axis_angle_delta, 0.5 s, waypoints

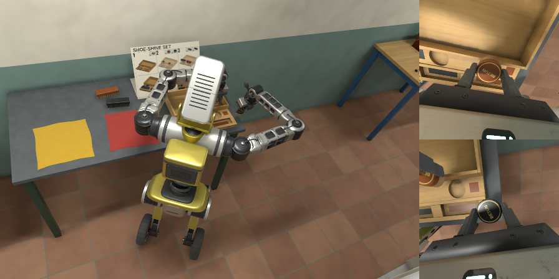R 480 -204 115, 24 20 -95, 66 -75 0, 52. L 485 -47 108, 0 0 -100, 56 -83 0, 53. Base. Camera -816 -78 1337, 64 0 -77, 20 -96 17

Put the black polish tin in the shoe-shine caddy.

right position: -2.0 -3.8 0.1; rotation: 0.98 0.19 -0.06 0.2; gripper: 4.4
left position: -1.3 -3.2 -1.7; rotation: 0.07 -0.03 1.00 1.2; gripper: 4.4
base: 0.0 0.0 0.0
